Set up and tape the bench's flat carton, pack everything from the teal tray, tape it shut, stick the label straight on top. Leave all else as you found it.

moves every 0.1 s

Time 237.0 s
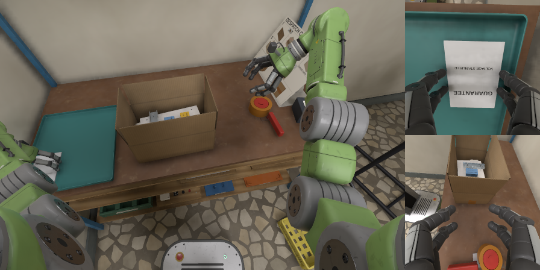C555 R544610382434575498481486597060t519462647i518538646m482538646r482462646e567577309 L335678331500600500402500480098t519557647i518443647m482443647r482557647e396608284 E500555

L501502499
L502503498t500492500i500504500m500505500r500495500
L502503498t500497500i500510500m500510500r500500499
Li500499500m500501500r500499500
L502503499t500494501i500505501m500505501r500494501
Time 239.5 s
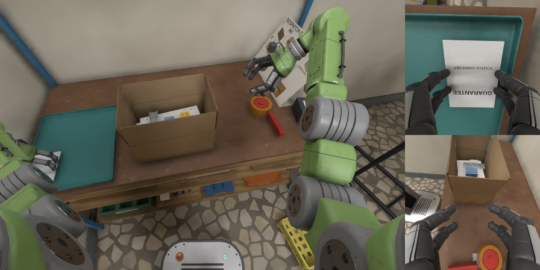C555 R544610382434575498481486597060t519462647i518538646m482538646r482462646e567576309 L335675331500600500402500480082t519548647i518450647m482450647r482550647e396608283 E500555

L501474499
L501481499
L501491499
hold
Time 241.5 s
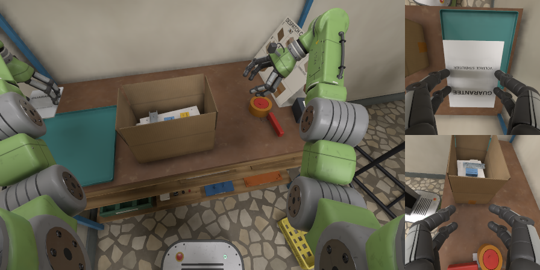C555 R544611382434575498481486597060t519462647i518538646m482538646r482462646e567577309 L364613366500600500402500480082t519548647i518450647m482450647r482551647e406570303 E500555

L562490525500499499500e531500514
L564492522
L566494519
L567495515e534501506
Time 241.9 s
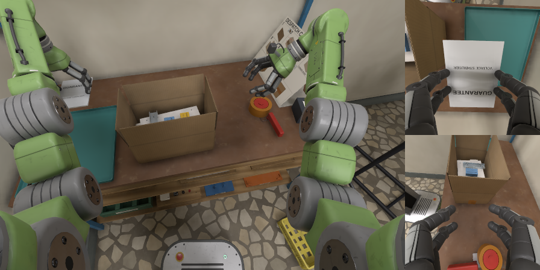C556 R544611382434575498481486597060t519462647i518538646m482538646r482462646e567577309 L387611374500600500402500479082t519548647i518450647m482450647r482551647e419570306 E500555

L568496512e534503505
L568497509e534502503
Re500498502 L568498506e533504503
L568501504e533505501
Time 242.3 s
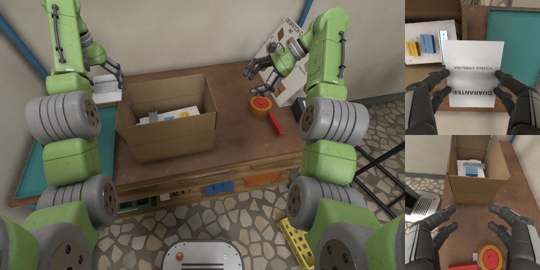C555 R544611382434575498481486597060t519462647i518538646m482538646r482462646e566576309 L414609379500600501402500479082t519548647i518450647m482450647r482551647e433571307 E500555

L568503502e533503500
L568503499e533502498
Re500500502 L568505496e532508499
Re500499502 L567507492e531510497
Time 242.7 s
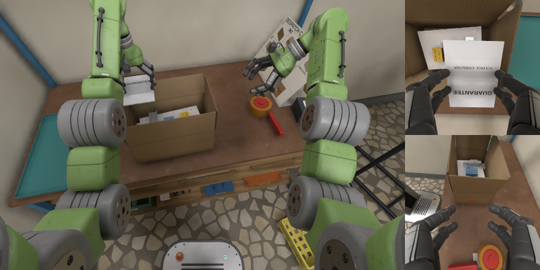C555 R544610382434575498481486597060t519462647i518538646m482538646r482462646e566576309 L445611379500600500402500479082t519548647i518450647m482450647r482551647e446573306 E500555

L563511489
Re500504503 L547520490e516504496
L531532493
L514543496
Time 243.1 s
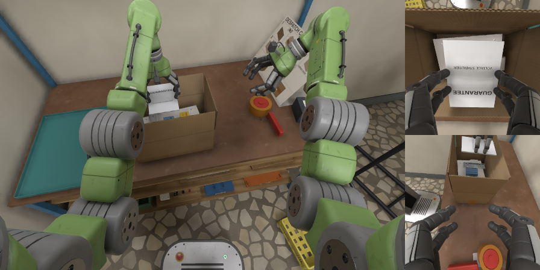C555 R544610382434575498481486597060t519462647i518538646m482538646r482462646e566576309 L463621376500600500402500479082t519548647i518450647m482450647r482551647e455577302 E500555

L504550498500500500500
L498552499
L498548499
L499538498
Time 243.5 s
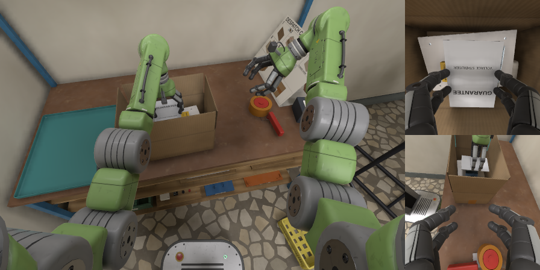C556 R544610382434575498481486597060t519462647i518538646m482538646r482462646e566576309 L464639376500600499402500479082t519548647i518450647m482450647r482551647e456591300 E500555

L499528498
L499523498
L499520499
L499513499
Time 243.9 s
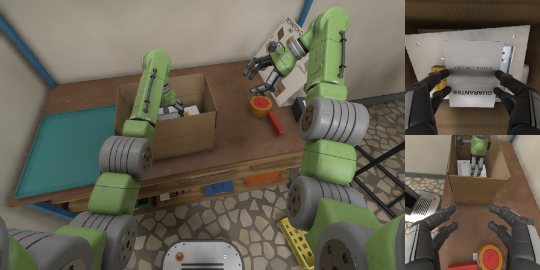C555 R544610382434575498481486597060t519462647i518538646m482538646r482462646e566576309 L463650376500600500402500479082t519548647i518450647m482450647r482551647e456597300 E500555

hold
hold
hold
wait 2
L499499498
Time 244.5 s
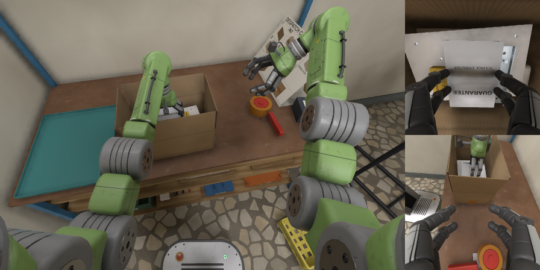C555 R544610382434575498481486597060t519462647i518538646m482538646r482462646e566576309 L463651376500600500402500479082t519548647i518450647m482450647r482551647e456598299 E500555

hold
hold
L499500499
hold
R498500498m500499500 L499499499
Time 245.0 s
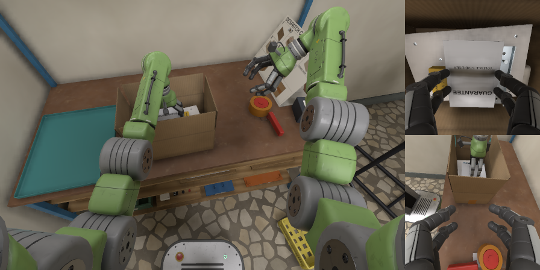C555 R544610382434575498481486597060t519462647i518538646m482538646r482462646e566576309 L463651376500600500402500479082t519548647i518450647m482450647r482551647e456598299 E500555

R494502498499500501500t500504500i500494500m500494500r500506500 Lt500496500i500507500m500508500r500492500
R490505497498500501500t500502500i500498500m500498500r500502500 L499498499t500501500i500501500m500501500r500498500
R488506496498499502500t500504500i500494500m500494500r500506500e496509504 Lt500504500i500497500m500497500r500502500e500498502
R487507496498499502500t500510499i500486498m500487498r500513498e496511503 L499498499t500505500
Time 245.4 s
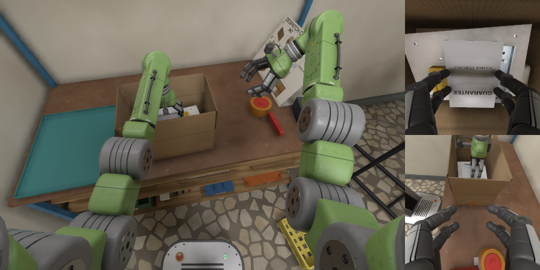C555 R541612381433574496481487597054t519465647i518535646m482534646r482465646e565578309 L463651376500600500402500479083t519549647i518450647m482450647r482551647e456598299 E500555

R487507496497500502500t500502500i500497500m500497500r500503500 L499494499t500506500i500495500m500494500r500505500
R487506497497500502500t500507499i500491499m500491499r500509499 L499487500t500503500i500498500m500497500r500503500
R487506496498499502500t500498500i500505501m500505501r500495501e496508503 L500474499t500503500i500496500m500496500r500504500
R487507496498499502500t500500501i500503501m500503501r500498501e496511504 L500462498
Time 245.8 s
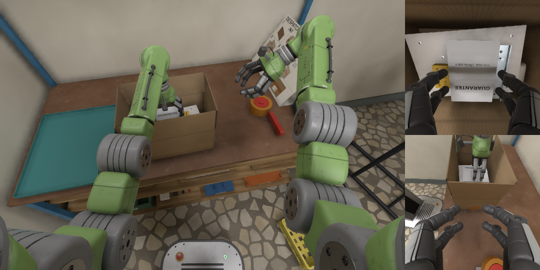C555 R536614381431572493481490598039t519471646i518526646m482526646r482474646e563581310 L463647376500600500402500479092t519554647i518446647m482446647r482554647e456594300 E500555

R488507496498500502500t500498501i500504501m500504501r500496501 L500447499
R488507496497500502500t500501500i500499500m500499500r500501500 L499438499500500499500e500466511
R488507496497499502500t500504499i500494499m500494499r500506499 L496436499500500497500
R487506497498499502500t500503500i500498500m500498500r500502500 L490442500501500494500t500501500e491469510
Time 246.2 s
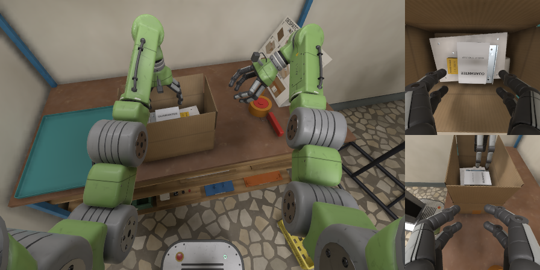C555 R531618380429570490480493598043t519470647i518529647m482529647r482471647e561585310 L463627376501600501402501479096t519556647i518444647m482444647r482556647e455582301 E500555

R487507497498500502500t500504499i500495499m500495499r500505499 L476458503502500485500e476480508
R487507496498500502500t500508498i500489497m500489497r500512497 L463474505504500477500i500499500r500501500e462493504
R487506496498500502500t500501500i500499500m500499500r500502500 L455483506505500472500e454497502
R486507496497499501500t500505500i500494499m500494499r500506499 L454484506506500471500t500501500m500499500r500501500e453498502
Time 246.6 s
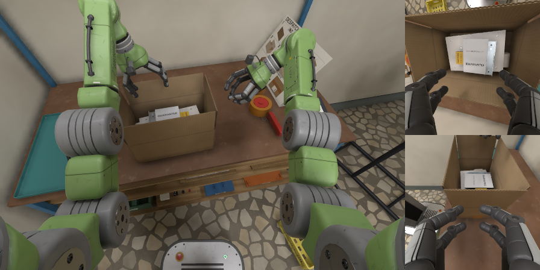C555 R526621379427567487479496598027t519478645i518520645m482520645r482480645e559587310 L451609379529596506407529479098t519557647i518443647m482443647r482557647e442576302 E500555

R487507496497499501500t500499502i500504502m500503502r500496502 L456484506507500471500e453499504
R488507497498499502500t500501500i500497500m500497500r500503500e497501503 L458484506507500472500e454502507
R491506497498500502500t500499500i500502501m500503501r500497501e497503502 L465486504505500476500
R493503498m500502501 L474489503504499482500
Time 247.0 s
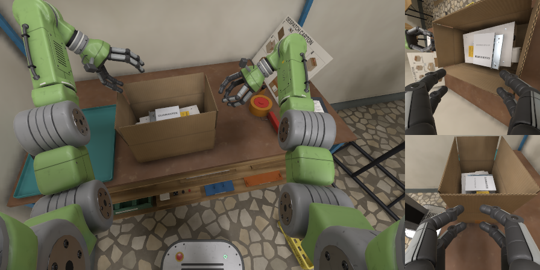C556 R521624378426565484479499598027t519478646i518521646m482521646r482480646e558587311 L435602382562577513425564484099t519558647i518443647m482443647r482557647e425575304 E500555

R497502497499500501500t500499501i500502501 L487494501503499490500
L496497499
hold
L502499498500500500500
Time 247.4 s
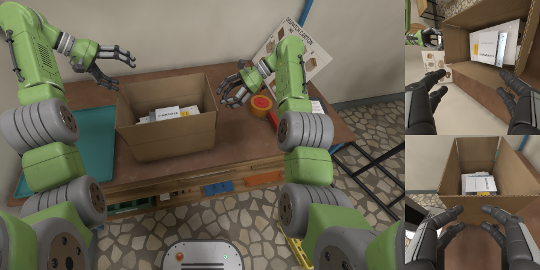C555 R520624377425564483479500598030t519477647i518523647m482523647r482478646e558588311 L432601382569571515431571485099t519558647i518443647m482443647r482557647e421574304 E500555

R501499499
hold
hold
R500499498
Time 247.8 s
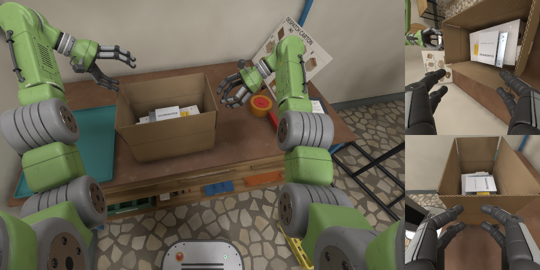C556 R520624378425564483479500598030t519477647i518523647m482523647r482477646e558588311 L432601382569571515431571485099t519558647i518443647m482443647r482557647e421574304 E500555

L502499498
hold
L502499498
hold
hold
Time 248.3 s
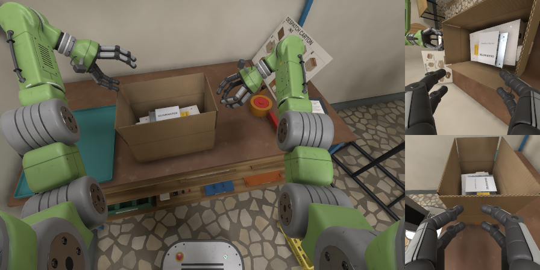C555 R520624378425564483479500598030t519477647i518523647m482523647r482477646e558588311 L432601382569571515431571485099t519558647i518443647m482443647r482557647e421574304 E500555

hold
Lt499503499i500497499m500497499r500503499
Lt499514497i500485497m500485497r500515497
Lt500527492i500470491m500470491r500530491
Lt500534485i500462484m500463485r500536486
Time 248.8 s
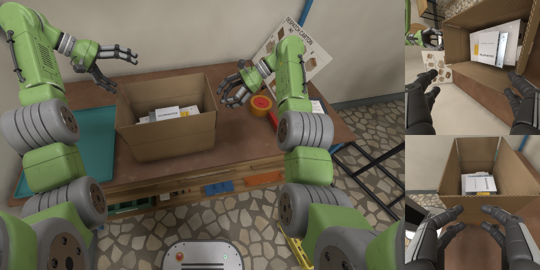C555 R520624378425564483479500598030t519477647i518523647m482523647r482477646e558588311 L432601382569571515431571485126t518578642i518422642m482422642r482578642e421574304 E500555

Lt500529483i500469484m500469484r500531484
hold
hold
hold
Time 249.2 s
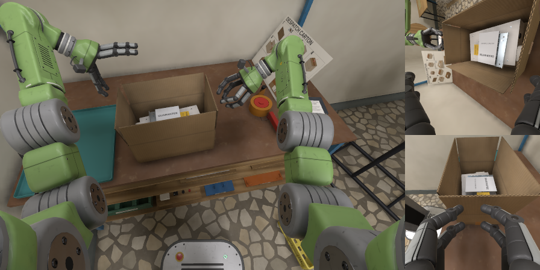C555 R520624378425564483479500598030t519477647i518523647m482523647r482477646e558588311 L432601382569571515431571485126t518601627i518398629m482398629r482602629e421574304 E500555

hold
R497508497 L506513499
R492515496 L511526500
R484517494501500499500 L519530501500500501500
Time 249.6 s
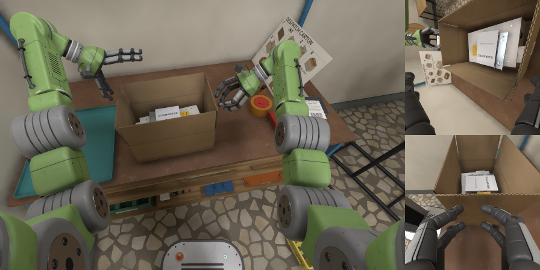C555 R518628377425564483478500598030t519477647i518523647m482523647r482477646e557590310 L435608383569571515431571484126t518601627i518398629m482398629r482602629e422579304 E500555

R479511493502500497500 L525523503500500502500
R474504491501500495500 L531514504500500503500
R471497491501500494500 L532507505500500504500
R468497491502500493500 L531506505499500504500
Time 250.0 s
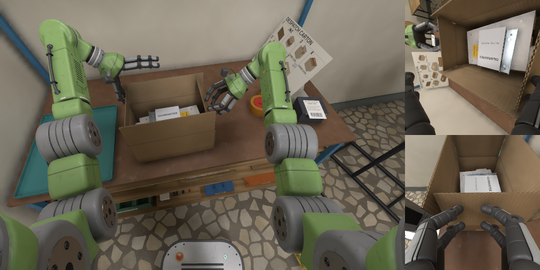C555 R507630374430570485479500598030t519477647i518522646m482523647r482477646e551594307 L446614385565574514427567484126t518601627i518398629m482398629r482603628e428585304 E500555

R467500491502499492500 L528510504499500504500
R466505492502499492500 L527514504499500504500
R468510492502500491500 L526518504499500505500
R473516492502500491500i500502501 L525522504499499505500r500499501
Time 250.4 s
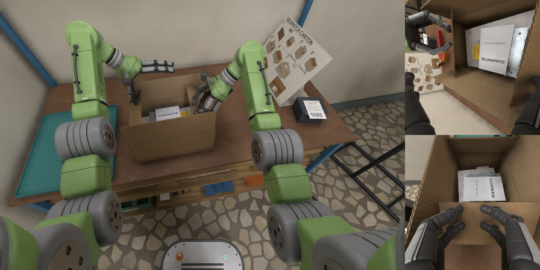C555 R496632372438577487478499598029t518477647i518522646m482523646r482477646e543596304 L455619387560579513423561483126t518601627i518398629m482398629r482603628e435589306 E500555

R479520493502500492500 L523525504499499504500
R484524495501500493500 L519528503499500504500t501500500
R487526496501500494500r500499501 L516530502499500505500r500498502
R492522497 L512530502499500509500r500497502
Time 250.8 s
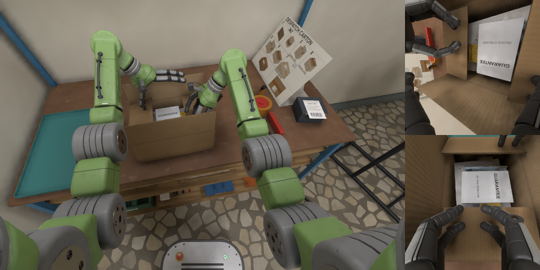C555 R489642371447584489478499598031t518477647i518523647m482522646r482478646e537600303 L463631389551585511417553482126t519601627i518398629m482398629r482604627e441594307 E500555

R495517497500500498500 L510529501497500513500r500496503
R499509499i500500499r500498501 L510526501496500518500
L510524501495500522500t499500500
L508522500495500524500
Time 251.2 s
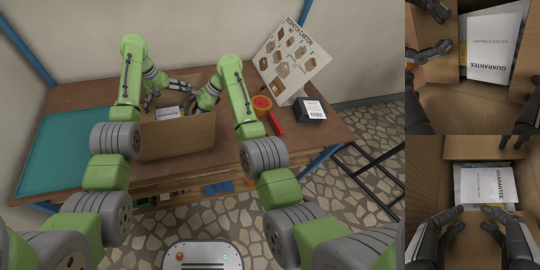C555 R488645370448585489478500598031t518477647i518523646m482523647r482478646e536602302 L465642390526596505406526479126t519601627i518398629m482398629r482602628e449595309 E500555

R501498499m500501500r500498501 L507521500495500523500
R503491499500500501500 L505517499496500519500
R506483500500500502500r500497501 L503513499497500514500
R516475502499500506500 L501507499499500508500
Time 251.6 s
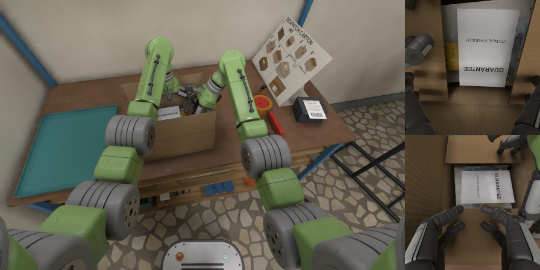C555 R489640370447584489478499598031t518477647i518523646m482524647r482477647e537601302 L466648389501600500402501478126t518601627i518398629m482398629r482602629e457594312 E500555

R524468504498500509500t500498500i500502501m500501500r500496501e517489509 L500503498
R524460504501500506500r500498500
R519455502505500499500i500502500m500502500r500499499
R513453498508500492500t500497500i500503500m500504500r500498499 Lm500501501
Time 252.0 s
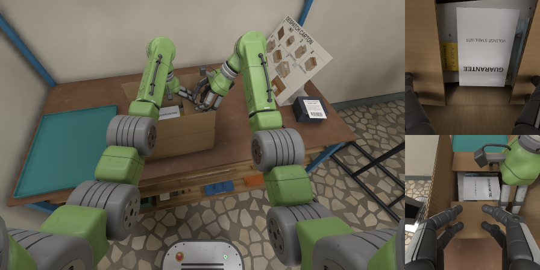C555 R497626372442581491479496598034t518475647i518525647m482524647r482474647e542594303 L466647390500600501402500478126t518601627i518397628m482397628r482602629e458593312 E500555

R507456492509500489500t500498500i500502500m500502500r500499500
R499467476508500490500t500496500i500505500m500505500r500496500
R492482458506501493500t500498500i500502500m500502500r500498500 Li500501501m500502501
R487494444504501496500t500495500i500505500m500505500r500495500
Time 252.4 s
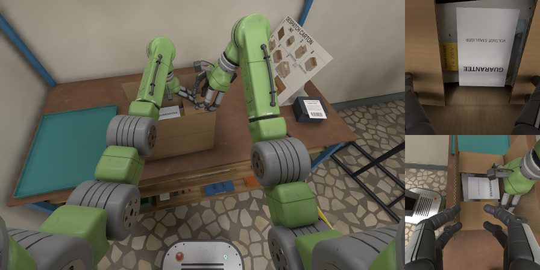C555 R498612361453588503479486597042t518471647i518529647m482529647r482471647e540590293 L466647390500600501402500478126t518601627i518397628m482397628r482602629e458593313 E500555

R483500439503500498500t500498500i500502500m500502500r500498500
R483506442503499498500t500495500i500506500m500505500r500494500e498507471 Le500509503
R485512450502499498500t500499500i500502500m500502500r500498500 Li500501501
R490523470t500494500i500506500m500506500r500494500
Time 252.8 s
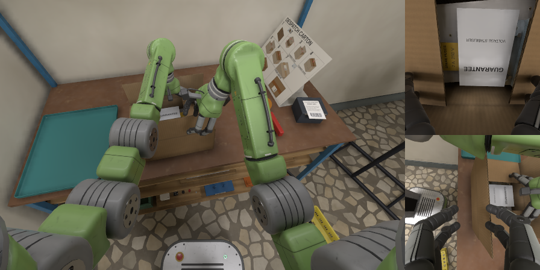C555 R492616340455589507479481596050t518467647i518533647m482533647r482467647e539599275 L466648390500600501402500478126t518601627i518397628m482398629r482602629e458597313 E500555

R494531491t500498500i500502500m500502500r500498500
R495524512496499500500t500496500i500505500m500505500r500495500
R493513525495500499500i500503500m500503500r500497500 Li500502501
R492507531493500498500m500504500 Lm500500499
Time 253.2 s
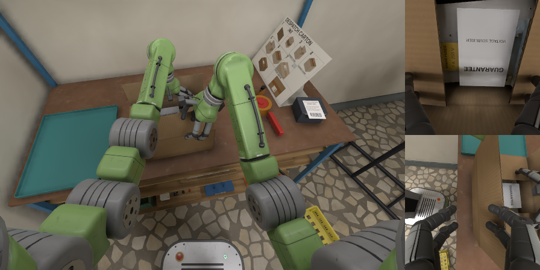C555 R489624346456590503479487597059t518463647i518537647m482533646r482463647e538604277 L466648390500600501402500478126t518601627i518398629m482399629r482602629e458597314 E500555

R492508533492500498500m500506500
R492514533491500498500m500508500 Lm500499499
R493517530492500498500m500510501 Lm500497498r500499501
R495511518495500499500m500511501 Li500499499m500497497
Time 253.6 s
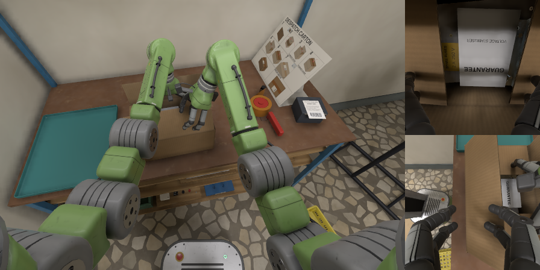C555 R486629358459591491478499598059t518463647i518538647m482529645r482462647e534597292 L466649390501600501402501478126t518601627i518399629m482398629r482602629e458597313 E500555

R498505507m500514501 Lm500497498
Rm500517501 Li500499499m500498498
R500501499m500519501
Rm500520501e498513506 L499499499i500499499m500501500r500499500
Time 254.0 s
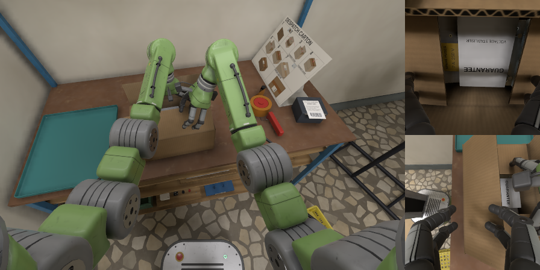C555 R486630358459591491479500598059t518463647i518538647m482533646r482462647e533597294 L466649390500600501402501478126t518601627i518399629m482398629r482602629e458597314 E500555

R499503501m500519501 L498488499r500500499
R499505503m500518501 L498472499i500498499m500499499r500501500
R499506504 L498452500i500499499r500503498
R499508504m500518501 L498441501
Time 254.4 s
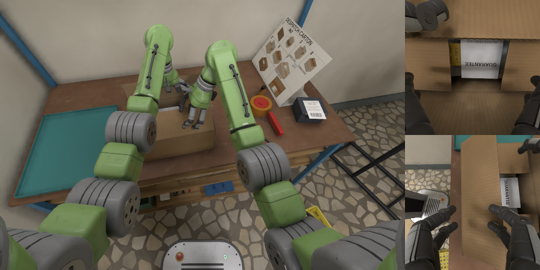C555 R486631359459591491479500598059t518463647i518538647m482537646r482462647e533598294 L466638390500600501402500478126t518601627i518397628m482400630r482602629e458591314 E500555

R499509504 L491445508501500501500
R499510504m500515500 L481457518504500502500
R499511505 L469474531509500503500
R499512505m500512500 L462488538512500503500
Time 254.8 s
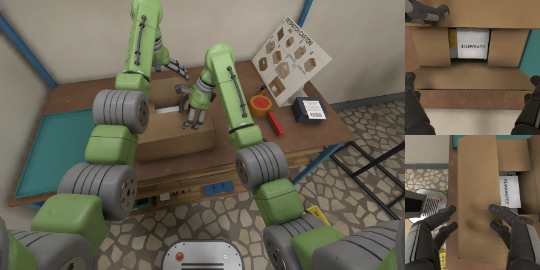C555 R485635362459591491478499598059t518463647i518538647m482543647r482462647e533599296 L457620399497600509402499478126t518601627i518399629m482399630r482602629e455579319 E500555

R499513504m500510500 L465507533512500502500
R500512503m500508501 L474520521509500502500
R500510501m500506501e499515506 L489526500504500501500e495514499
R500506500m500504501 L501522482498500500500
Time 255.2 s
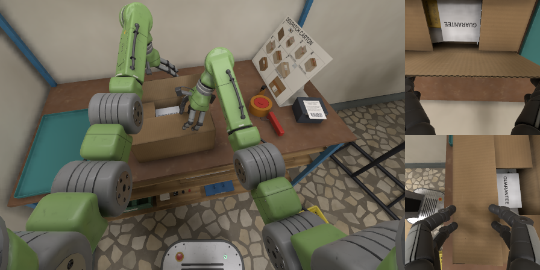C555 R485638363459591492478499598059t518463647i518538647m482545647r482462647e533602297 L448627405496599517402500478126t518601627i518399629m482399630r482602629e451582320 E500555

Rm500502500 L507517471494500499500
R501502498m500501500 L507513468492500498500
Rm500499500 L507515468491500498500i500498499
Rm500498500 L507520468491501499500
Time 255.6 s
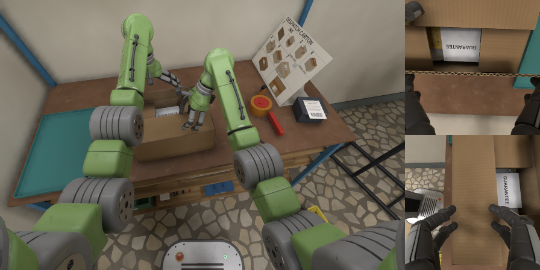C556 R485638363459591492478499598059t518463647i518538647m482544647r482462647e533603297 L451632393498600507403500477126t517601627i518398629m482399630r482602629e451587314 E500555

Rm500497500 L507524471492501499500t501500500i500499499
Rm500496500 L506528474494501499500
Rm500495500 L505530479496501500500
R501501497m500494500 L504529484t502500500
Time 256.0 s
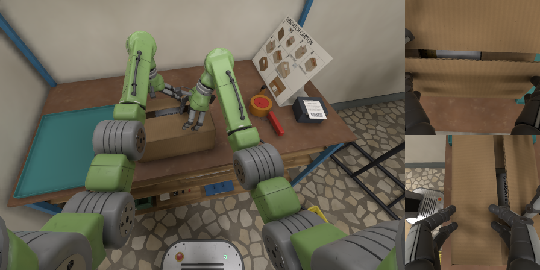C555 R485638363459591492478499598059t518463647i518538647m482544647r482462647e533604297 L453643385500600500403500477126t518601627i518397628m482399630r482602629e452593309 E500555

R501497495m500493500 L503515491
R502491492m500493500 L501498499
R503482487m500493500 L499481508
R505475481500500500500 L497472516501501501500
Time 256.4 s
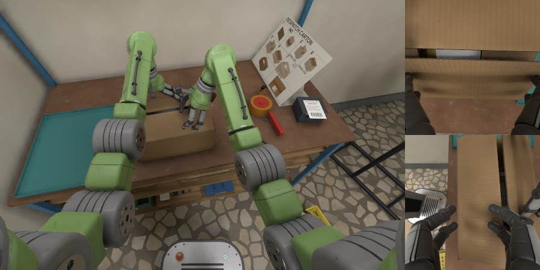C555 R486634361459591492478499598059t518463647i518538647m482538646r482462647e533602296 L453642385500600499403500477126t519601627i518397628m482399630r482602629e452593309 E500555

R506472475502500501500 L496468522504501501500i500501500
R506472472503500501500 L495469524505501502500t499500500
R505471475503499501500m500501500 L495468521505500502500
R505471480502499500500m500503500 L497468516504500501500
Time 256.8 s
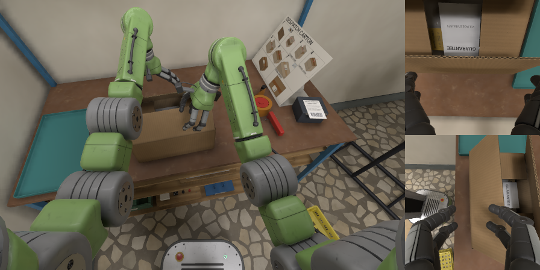C555 R488623351457590496479494598059t518463647i518538647m482535647r482462647e535599287 L450629395498600504402499478126t519601627i518401631m482399630r482602629e451582316 E500555

R503480488 L498479509i500497498
R501491494500500500500 Le500512507
L500499499
Rm500501500 L501500499501500500500
